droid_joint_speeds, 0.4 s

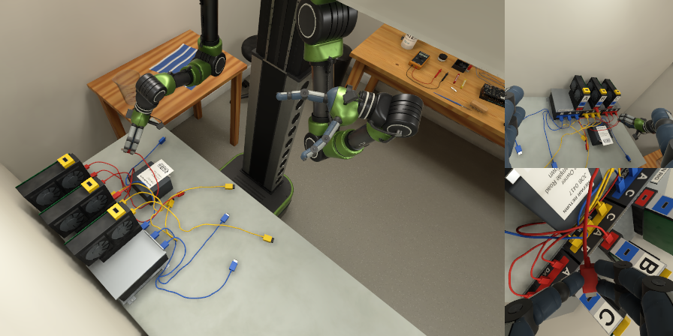R joints -11 -6 118 -20 -94 -35, 550 -156 1045, 75 23 -63, 33 69 64, 10, tips 0 -13 144, 12 14 146, -12 14 146. L joints 66 19 137 132 -107 100, 367 352 1426, 81 -50 -29, -40 -85 34, 126, tips 0 75 145, 12 -74 147, -12 -74 147. Torso joints 768. Base. Camera 804 552 1934, -46 -32 -83, -65 76 7

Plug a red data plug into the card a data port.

[0.13, 0.90, -1.05, -0.38, -0.22, -1.46, 1.00, 0.000, 0.000, 0.000, 0.000, 0.000, 0.000, 0.000, 0.000, 0.000, 0.01, 0.00, 0.01, 0.01, 0.00, 0.00, 0.00, 0.000, 0.000, 0.000, 0.000, 0.000, 0.000, 0.000, 0.000, 0.000, 0.000, 0.000, 0.000, 0.000]
